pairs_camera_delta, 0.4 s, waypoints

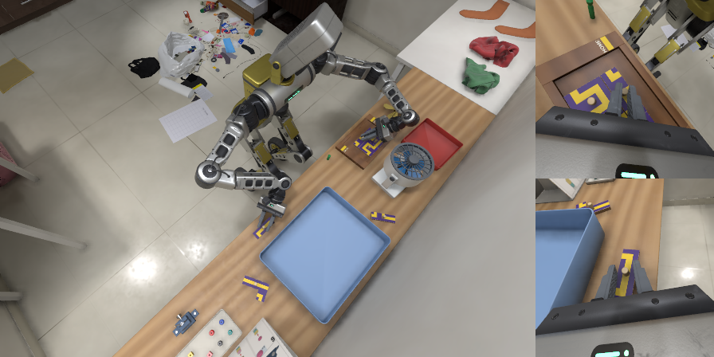R -16 198 1079, -35 90 24, -90 -40 17, 28. L 462 -197 1248, -70 29 65, 1 -91 41, 11. Base. Camera 1090, 1 -41 -91

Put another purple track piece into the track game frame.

R: position x=+0 y=+0 z=+0 rotation rx=+0.0 ry=+0.0 rz=-0.1 | L: position x=+1 y=+2 z=+1 rotation rx=+0.0 ry=+0.0 rz=+0.0 grip=-10 | base forward=+0 left=+0 turn_left=+0.0
